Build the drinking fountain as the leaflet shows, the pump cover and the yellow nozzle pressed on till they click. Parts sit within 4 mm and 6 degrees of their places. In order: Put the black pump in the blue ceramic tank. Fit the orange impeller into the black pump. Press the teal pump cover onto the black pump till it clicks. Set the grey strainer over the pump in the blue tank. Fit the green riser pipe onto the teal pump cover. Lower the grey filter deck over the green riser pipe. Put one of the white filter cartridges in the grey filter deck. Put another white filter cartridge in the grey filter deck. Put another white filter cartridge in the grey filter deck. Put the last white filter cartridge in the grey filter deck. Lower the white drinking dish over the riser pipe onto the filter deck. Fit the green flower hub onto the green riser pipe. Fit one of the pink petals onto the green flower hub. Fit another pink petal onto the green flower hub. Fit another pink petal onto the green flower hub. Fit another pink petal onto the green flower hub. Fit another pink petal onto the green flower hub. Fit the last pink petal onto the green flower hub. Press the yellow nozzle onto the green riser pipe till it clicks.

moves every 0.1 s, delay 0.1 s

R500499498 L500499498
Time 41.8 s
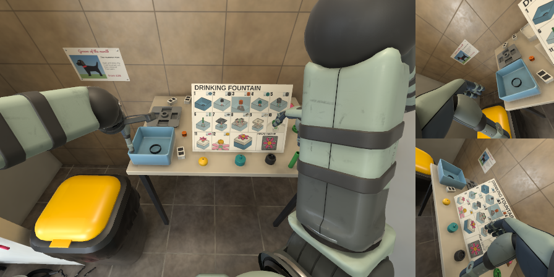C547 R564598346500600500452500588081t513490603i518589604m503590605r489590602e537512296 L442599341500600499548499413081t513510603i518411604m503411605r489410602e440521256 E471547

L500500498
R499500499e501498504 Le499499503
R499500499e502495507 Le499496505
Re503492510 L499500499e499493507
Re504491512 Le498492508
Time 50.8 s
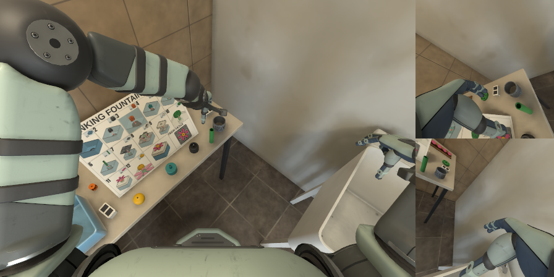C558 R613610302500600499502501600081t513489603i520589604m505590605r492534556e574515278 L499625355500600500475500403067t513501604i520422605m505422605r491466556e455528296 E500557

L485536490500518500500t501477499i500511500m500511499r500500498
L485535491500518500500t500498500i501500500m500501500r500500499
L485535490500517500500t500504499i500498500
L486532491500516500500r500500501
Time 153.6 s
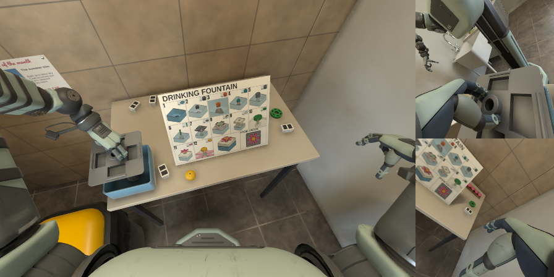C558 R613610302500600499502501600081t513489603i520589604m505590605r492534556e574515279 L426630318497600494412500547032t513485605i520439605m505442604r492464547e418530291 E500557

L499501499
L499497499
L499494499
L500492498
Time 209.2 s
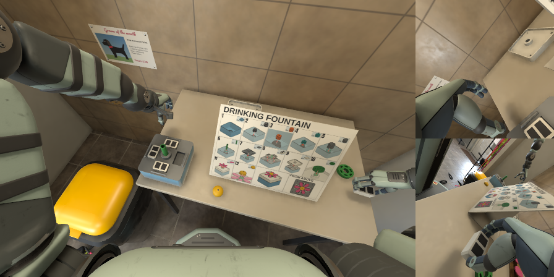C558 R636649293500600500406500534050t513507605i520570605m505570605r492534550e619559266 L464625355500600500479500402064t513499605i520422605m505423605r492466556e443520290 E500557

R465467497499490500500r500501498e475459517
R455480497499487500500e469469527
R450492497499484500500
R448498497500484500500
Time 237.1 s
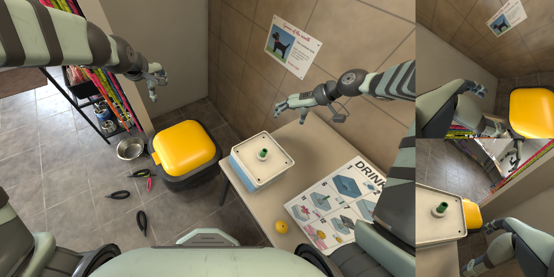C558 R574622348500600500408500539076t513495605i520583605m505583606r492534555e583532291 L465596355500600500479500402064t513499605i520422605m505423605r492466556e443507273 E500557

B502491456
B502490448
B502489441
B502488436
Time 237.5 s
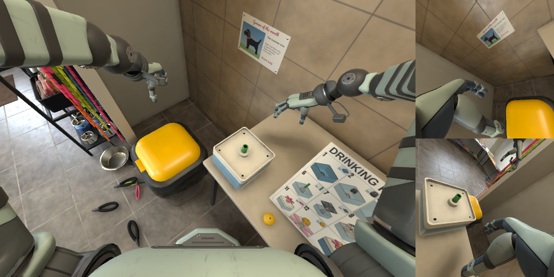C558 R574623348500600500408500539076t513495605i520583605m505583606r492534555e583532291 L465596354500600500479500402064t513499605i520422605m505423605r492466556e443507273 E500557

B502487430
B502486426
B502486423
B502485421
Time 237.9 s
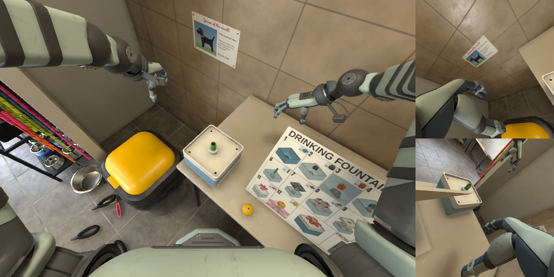C558 R574623347500600500408500539076t513495605i520583605m505583606r492534555e583532291 L465596354500600500479500402064t513499605i520422605m505423605r492466556e443507272 E500557

B502485420
B502485420
B502485421
B503486424
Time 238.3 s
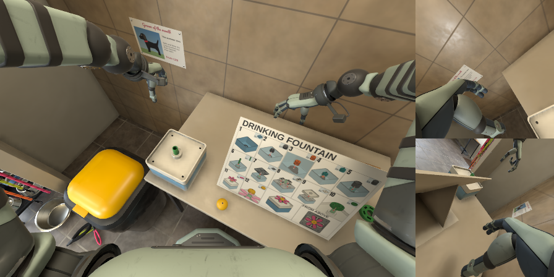C558 R574623347500600500408500539076t513495605i520583605m505583606r492534555e582532290 L464596354500600500479500402064t513499605i520422605m505423605r492466556e442507272 E500557

B503487429
B502487432
L498500499 B501488437
B502490443
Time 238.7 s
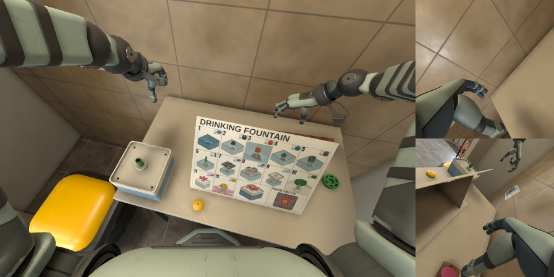C558 R574623347500600500408500539076t513495605i520583605m505583606r492534555e582532290 L464596354500600500479500402064t513499605i520422605m505423605r492466556e442507272 E500557

B502491451
B501492459
B501494467
B501496476
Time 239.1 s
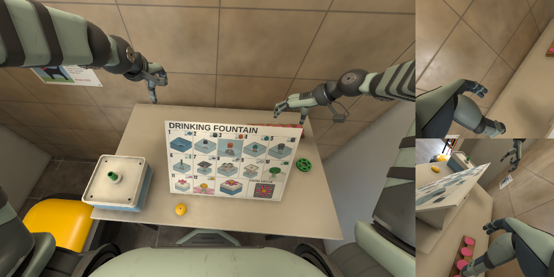C558 R573623348500600500408500539076t513495605i520583605m505583606r492534555e582532291 L464596354500600500479500402064t513499605i520422605m505423605r492466556e442507273 E500557

B501497485
hold
hold
hold
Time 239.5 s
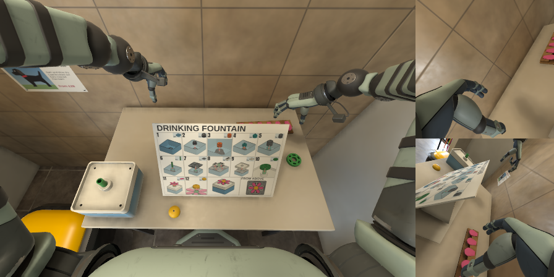C558 R573623348500600500408500539076t513495605i520583605m505583606r492534555e582532291 L464596354500600500479500402064t513499605i520422605m505423605r492466556e442507273 E500557

hold
hold
hold
R504507495500502500500
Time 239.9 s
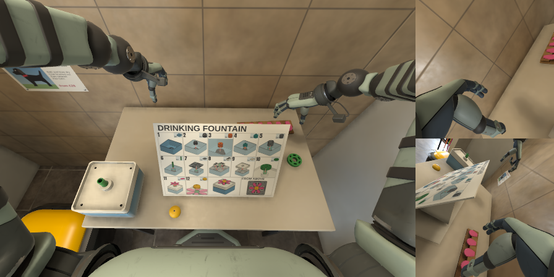C558 R574623348500600500408500539076t513495605i520583605m505583606r492534555e583532291 L465596354500600500479500402064t513499605i520422605m505423605r492466556e443507273 E500557

R508516492500504500500
R512524488500507500500
R515530485500508500500
R518534483501509500500
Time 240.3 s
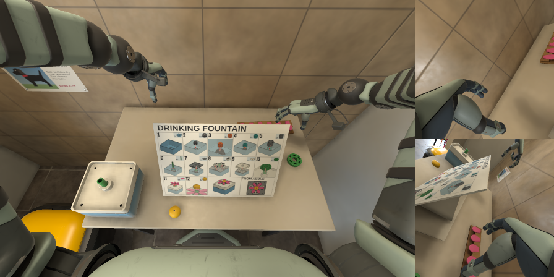C558 R577629345500600500411500545076t513495605i520583605m505583606r492534555e584534291 L465596354500600500479500402064t513499605i520422605m505423605r492466556e442507273 E500557

R520536483501510500500
R520537483500511500500
R519537483500510500500
R518533484500509499500
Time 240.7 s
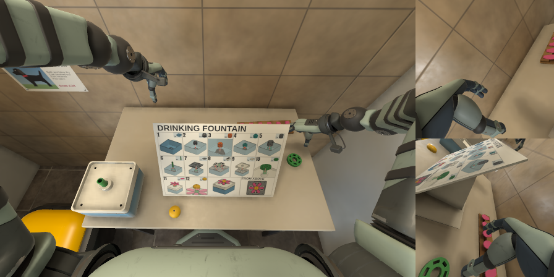C558 R586645338500600500418500558076t513495605i520583605m505583606r492534555e590542292 L464596354500600500479500402064t513499605i520422605m505423605r492466556e442507273 E500557

R516529486500508499500
R511522488500507500500
R507515492500505500500
R503507495
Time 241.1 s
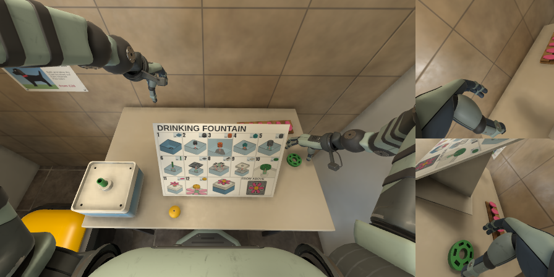C558 R593659331500600500426500568076t513495605i520583605m505583606r492534555e596551292 L464596354500600500479500402064t513499605i520422605m505423605r492466556e442507273 E500557

hold
R499499499
hold
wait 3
R499498499
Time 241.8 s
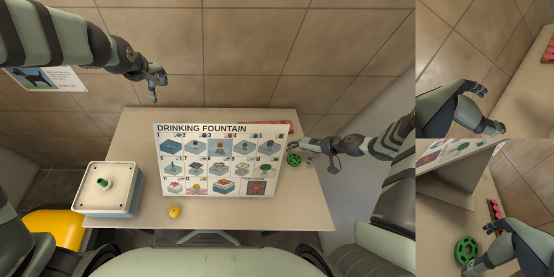C558 R594661330500600500428500569076t513495605i520583605m505583606r492534555e597553292 L464596355500600500479500402064t513499605i520422605m505423605r492466556e442507273 E500557

hold
hold
hold
R499511500500498500500
R500522500500496499500
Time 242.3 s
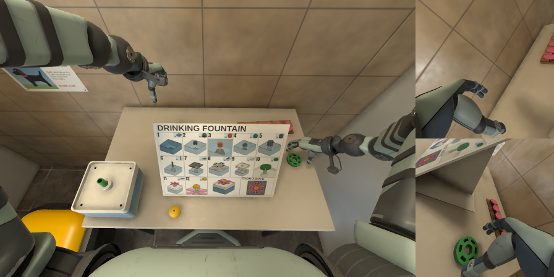C558 R594661330500600500428500569076t513495605i520583605m505583606r492534555e597553292 L464596355500600500479500402064t513499605i520422605m505423605r492466556e442507273 E500557

R501525499
R500521499501499500500
R499512499501499500500
R499503499
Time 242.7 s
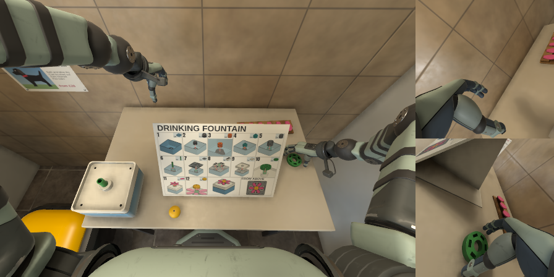C558 R594671331501600500425501566076t513495605i520583605m505583606r492534555e598563294 L464596354500600500479500402064t513499605i520422605m505423605r492466556e442507273 E500557

hold
hold
Rt500501500i500499500m500499500
Rt500504500i500495500m500495500
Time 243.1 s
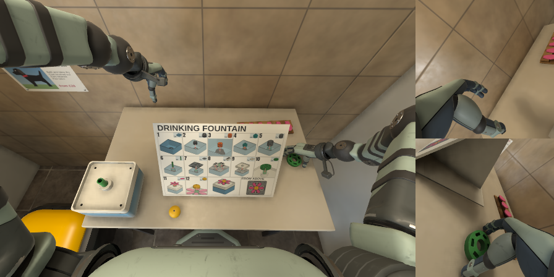C558 R594672331501600500424501565076t513495605i520583605m505583606r492534555e598564294 L464596354500600500479500402064t513499605i520422605m505423605r492466556e442507273 E500557

Rt500508500i500492500m500492500
Rt500510500i500490500m500490500
Rt500509500i500496500m500495500
Rt500503500i500496500m500495500
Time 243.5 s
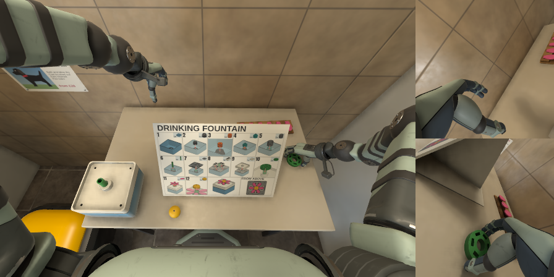C558 R594672331501600500424501565058t513503605i520574605m505574606r492534555e598564294 L464596354500600500479500402064t513499605i520422605m505423605r492466556e442507273 E500557

Rt500503500i500497500
Rt500505500m500496499
Rt500514499i499494500m500493499r500500498
Rt501522498i499490500m500490498
R499497499t501521498r500500497
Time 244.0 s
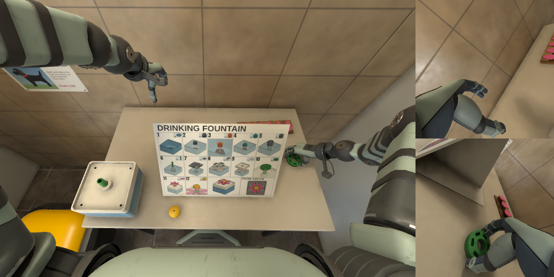C558 R594672331501600500424501565054t513506605i520572605m505572605r492534555e598564294 L464596354500600500479500402064t513499605i520422605m505423605r492466556e442507273 E500557

R499488499t501522497i499488499m500488498
R499476499r500500498
R498464499r500500498
R498455499r500500498
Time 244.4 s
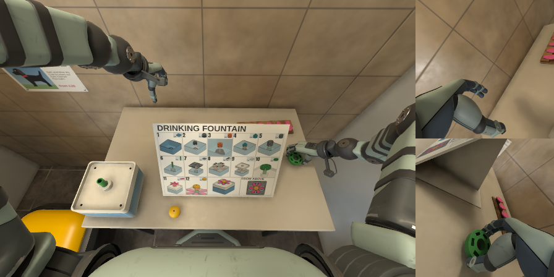C558 R594667331501600500425500566052t513507605i520571606m505572605r492534552e597559293 L464596354500600500479500402064t513499605i520422605m505423605r492466556e442507273 E500557

R499450498
R499448498r500500498
R499448499500499501500
R497448500
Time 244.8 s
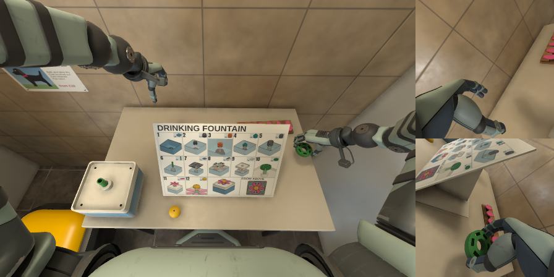C558 R594646331501600501425500566052t513507605i520571606m505571605r492534550e594541289 L464596354500600500479500402064t513499605i520422605m505423605r492466556e442507273 E500557

R489451503499497500500t501521497i499490499m500489498r500501498
R479456507499494500500
R467467513500491500500
R458479517500488500500t501519498m500490499r500501499
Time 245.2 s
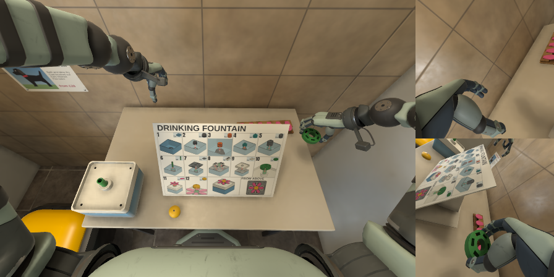C558 R590625333500600500422500562052t512507605i520571605m505571605r492534548e587526283 L464596355500600500479500402064t513499605i520422605m505423605r492466556e442507273 E500557

R453490519500487500500t501517499i499492500m500491499
R452497520500487500500t501515499i499493500m500492499r500501500
R452500519500487500500t501514499m500493499
R453499518500487501500t501516499m500492499
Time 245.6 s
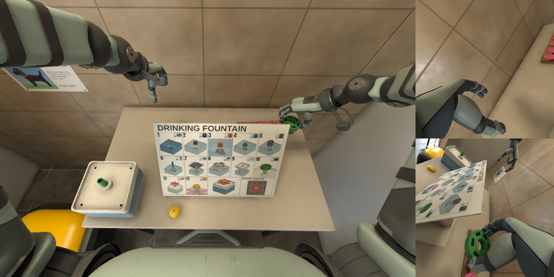C558 R571619342500600500411500546052t513506605i520571606m505571605r492535547e577525287 L465596355500600500479500402064t513499605i520422605m505423605r492466556e443507273 E500557

R455499517500487501500t501520498i499490499m500490498
R460499516501489500500t501521497
R468499512501492500500t501522497i499489499m500489498
R477499508500494500500t501520497i500490499
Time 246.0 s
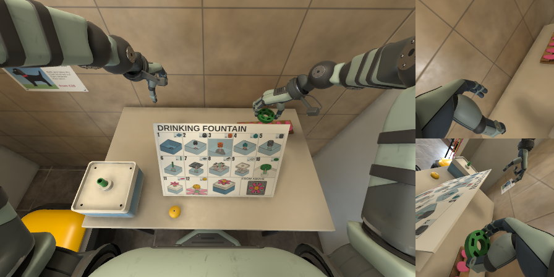C558 R551619350500600500404500528052t513507605i520571605m505571605r492536547e570530294 L465596354500600500479500402064t513499605i520422605m505423605r492466556e443507273 E500557

R489499503t501518498i500491499m500491498
R497499500501499501500t501516499i499492500m500492499
Rt501513499i499494500m500493499
Rt501511500i499495500m500495500
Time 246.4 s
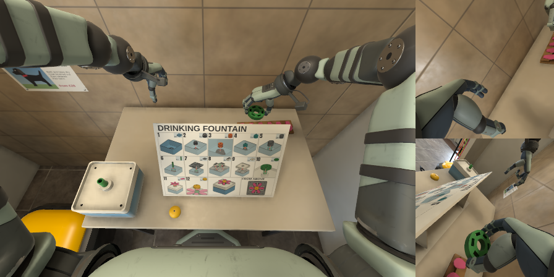C558 R545619353500600500403500523052t513506604i520571605m505571605r492536547e567532296 L465596354500600500479500402064t513499605i520422605m505423605r492466556e443507273 E500557

hold
Rt500513499m500494499
Rt500517499i499492500m500492499
R501500499t501522497i499490499m500489498
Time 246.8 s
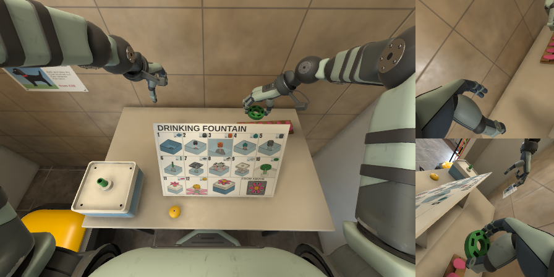C558 R545619353499600500403499523053t513506605i520571605m505571606r492536547e567532296 L465596354500600500479500402064t513499605i520422605m505423605r492466556e443507273 E500557

hold
R500499498
Rt501519498m500490498
R499499499500500499500t501516499i499492500m500492499
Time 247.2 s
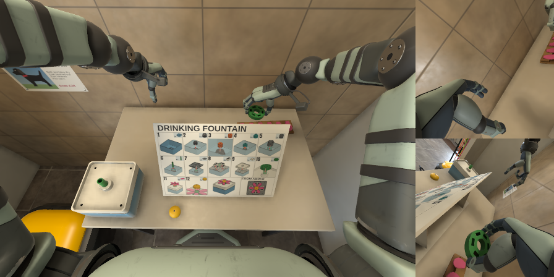C558 R546619353499600500403499523052t513507604i520571605m505571605r492536547e568532296 L465596354500600500479500402064t513499605i520422605m505423605r492466556e442507273 E500557

Rt500512499i500494500m501493499 B500500503
Rt500510500i500495500m501494499 B500500511
Rt500511500 B500500522
R499499498t500514499i499494500 B500500533
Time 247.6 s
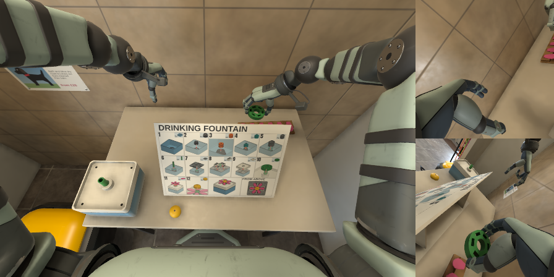C558 R545619353500600500403500523053t513506605i520571605m505571605r492536547e567532296 L464596354500600500479500402064t513499605i520422605m505423605r492466556e442507273 E500557

Rt501519498i499492499m500492498 B500500544
Rt501523497i499490499m500489498 B500500553
Ri499489499 B500500561
Rt501520497i499490499 B500500568
